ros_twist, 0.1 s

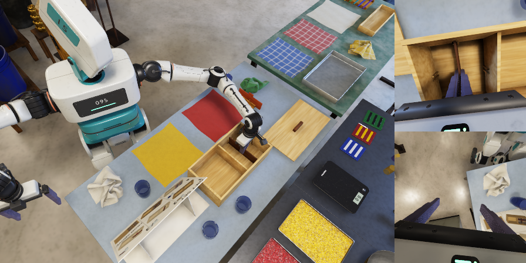R 419 -336 244, 0 0 -100, 0 100 0, 128. L 433 561 47, 0 0 -100, 36 -93 0, 5. Base. Camera 899 41 1211, -48 25 -84, 42 91 4

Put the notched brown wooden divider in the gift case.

right_twist: {linear: {x: 0.000, y: 0.000, z: 0.000}, angular: {x: 0.00, y: 0.00, z: 0.00}}
right_gripper: {position: 0.128}
left_twist: {linear: {x: 0.001, y: -0.001, z: -0.019}, angular: {x: 0.00, y: 0.00, z: 0.00}}
left_gripper: {position: 0.000}
cmd_vel: {linear: {x: 0.000, y: 0.000}, angular: {z: 0.00}}
